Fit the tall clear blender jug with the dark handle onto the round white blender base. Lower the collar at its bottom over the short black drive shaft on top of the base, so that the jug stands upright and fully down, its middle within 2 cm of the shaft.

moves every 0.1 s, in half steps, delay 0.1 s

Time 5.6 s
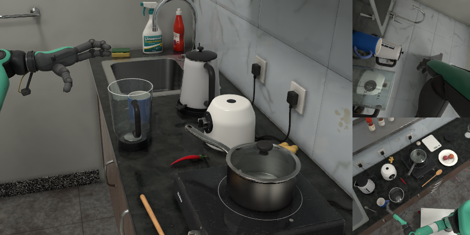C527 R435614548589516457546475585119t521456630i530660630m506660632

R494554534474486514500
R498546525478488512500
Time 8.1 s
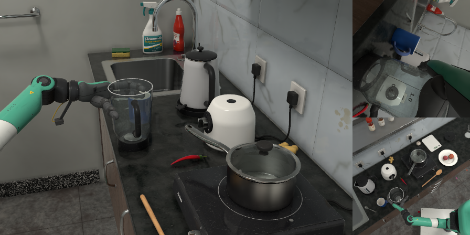C527 R463640546591518464537499593119t521467641i530647642m506648643

Rt500504503i500501501m500495504
Rt500502502i500504498
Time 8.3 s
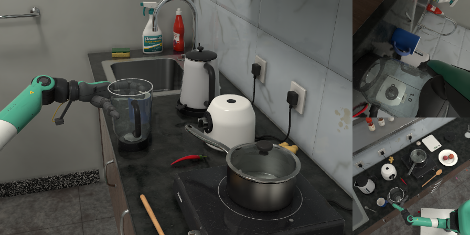C527 R463640546591518464537499593119t521472643i530644644m506645645

Rm500496503
Rt500502501i500502498m500495504
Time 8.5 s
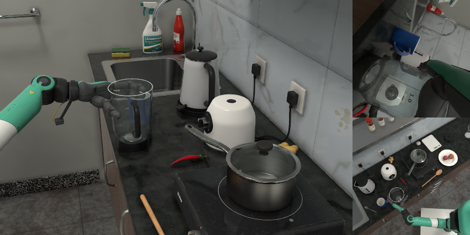C527 R463640546591518464537499593119t521473644i530646644m506643647

Rt500503502
Rt500503501m500500499
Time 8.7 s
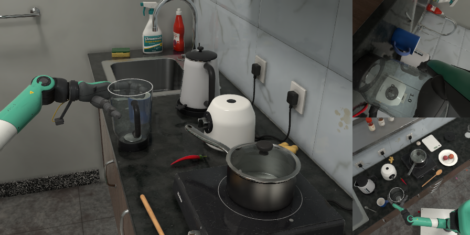C527 R463640546591518464537499593119t521474645i530647642m506641648

Rt500503502
Rm500502498
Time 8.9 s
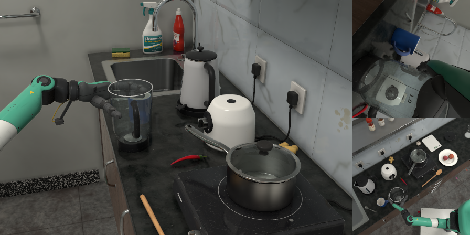C527 R463640546591518464537499593119t521476646i530648642m506640650

hold
Rt500501501
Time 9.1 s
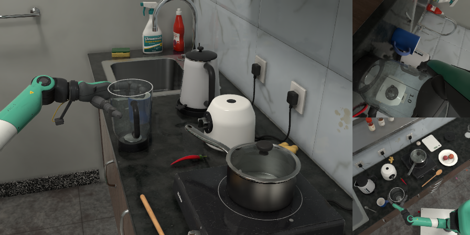C527 R463640546591518464537499593119t521477647i530648642m506641647

Rt500503500i500495503m500497501
Rt500514504i500488506m500492503
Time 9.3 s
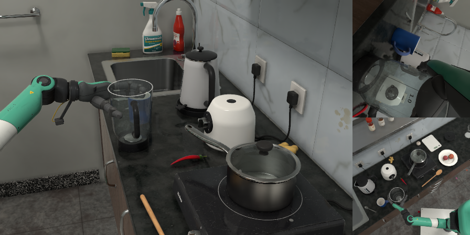C527 R463640546591518464537499593119t521478648i530647642m506641648

Rt500506503i500496503m500496503
Rt500494498i500498503m500502500
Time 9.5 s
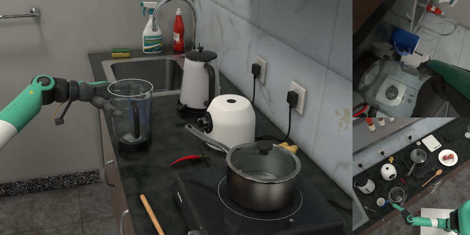C527 R463640546591518464537499593119t521484649i530640646m506639649

Rt501493497i500502499m500499500
Rt501505500i500494501m500495500
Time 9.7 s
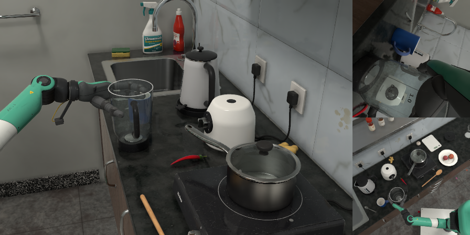C527 R463640546591518464537499593119t521480649i530642646m506640649

Rt500518504i500489503m500492502
Rt500520505i500488504m500492502
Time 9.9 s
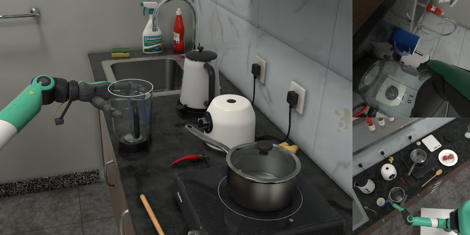C527 R463640546591518464537499593119t522486649i530636647m506636650

Rt500516503i500490504m500492502
hold
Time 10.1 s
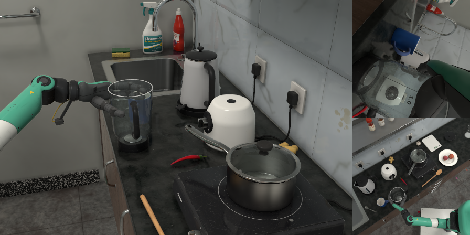C527 R463640546591518464537499593119t522488650i530635648m506635650

Rt500515503m500492502
Rt500516503i500490503m500491502
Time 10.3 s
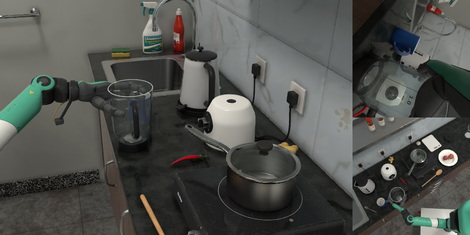C527 R463640546591518464537499593119t522488650i530635648m506635651

hold
Rt500517503m500491502
hold
R500494500
R500486500
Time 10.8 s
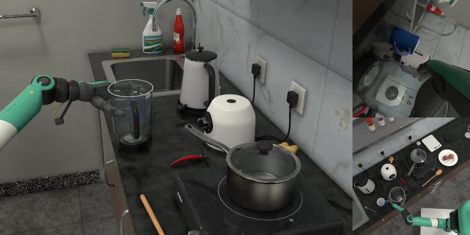C527 R463640546591518464537499593119t522488650i530635648m506635651

R500466500
R500444500500498500500
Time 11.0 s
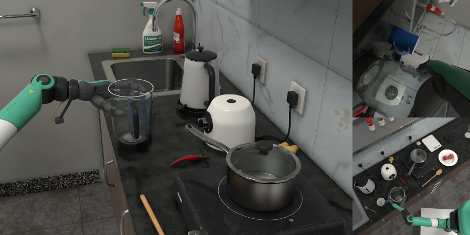C527 R463637546591518464537500593119t526488650i530635648m506634651

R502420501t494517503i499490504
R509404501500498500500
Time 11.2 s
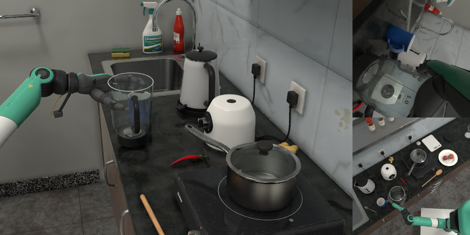C527 R463629546592518465536500593119t526488650i531635649m506634651

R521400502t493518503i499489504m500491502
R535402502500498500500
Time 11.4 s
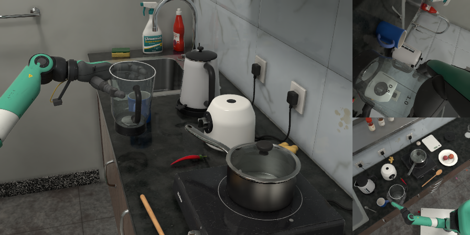C527 R465621546592518465535500594119t525487650i531634649m506634651

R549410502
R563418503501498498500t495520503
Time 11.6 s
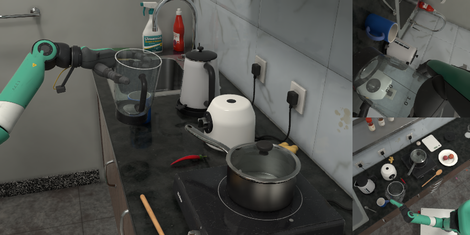C527 R469611546592519466535500594119t524487650i531634649m507634652

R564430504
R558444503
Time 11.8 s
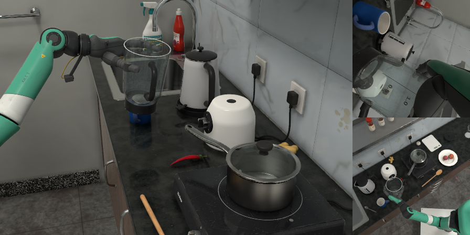C527 R477602547593518467534499594119t524487650i531634649m507634652

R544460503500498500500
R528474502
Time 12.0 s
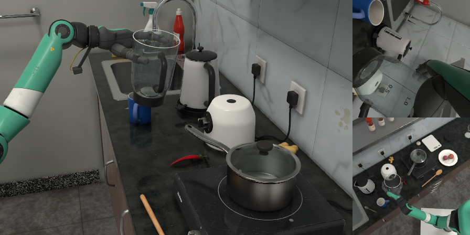C527 R484596547593518467534500594119t523487650i531634649m507634652

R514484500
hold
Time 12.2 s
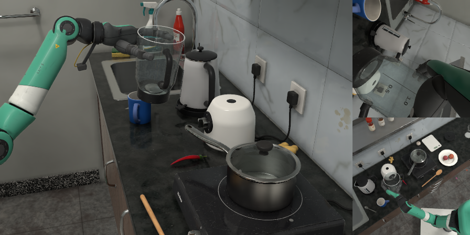C527 R485595547593518467533499594119t523487650i531634649m507634652

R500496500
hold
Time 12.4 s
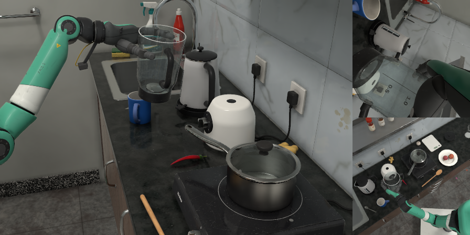C527 R486595547593518467533499594119t523487650i531634649m507634652

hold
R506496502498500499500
